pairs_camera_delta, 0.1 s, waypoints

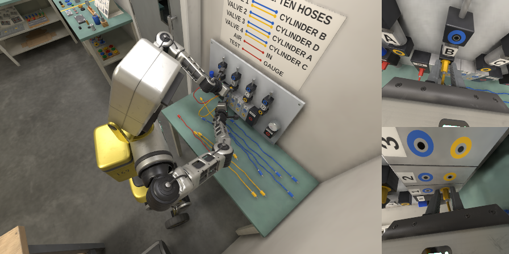R 221 -160 1136, 31 -66 68, 24 75 62, 25. L 219 -220 1026, 67 -7 74, 58 67 -46, 25. Base. Camera 986, -5 -53 -84

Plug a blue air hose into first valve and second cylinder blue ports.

R: position x=+0 y=+0 z=+0 rotation rx=+0.1 ry=+0.1 rz=+0.0 | L: position x=+1 y=+0 z=+0 rotation rx=+0.0 ry=-0.2 rz=-0.5 | base forward=+0 left=+0 turn_left=+0.0
